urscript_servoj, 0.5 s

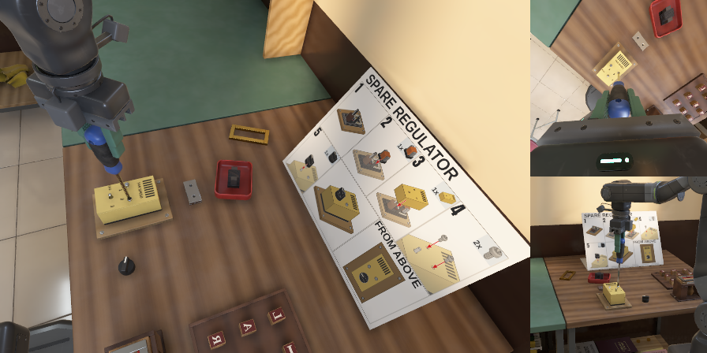R joints 49 18 78 0 84 166, 298 -376 969, 0 -1 -100, -57 -82 1, 32. Torso joints 274. Camera -70 -470 1363, 52 -27 -81, -30 -95 12
servoj([0.8573, 0.3111, 1.3609, -0.0046, 1.4618, 2.8903])
rq_move(182)
set_torso([0.274])

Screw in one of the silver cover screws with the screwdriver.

servoj([0.8603, 0.3106, 1.3416, -0.0014, 1.4878, 2.3545])
rq_move(203)
